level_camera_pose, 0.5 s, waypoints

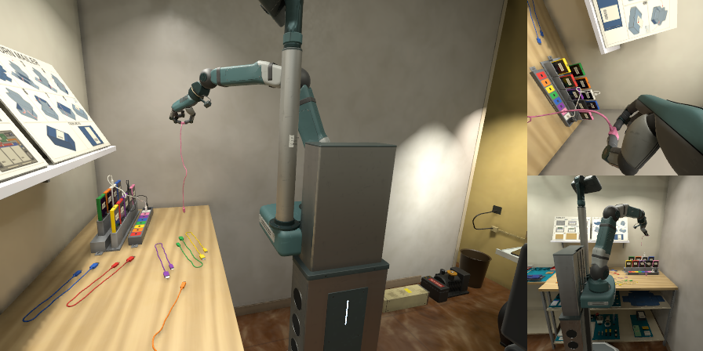R -351 18 1147, -12 82 56, -98 0 -22, 5, tips 18 33 106, 18 60 108, 6 45 62. Base. Camera 501, 1 20 98, 100 -3 0
R412505537488582556402500478005t500500500i500500500m500500500 B500500500

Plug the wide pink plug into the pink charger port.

R412505537488582556402500478000t501505498i501494497 B466500503
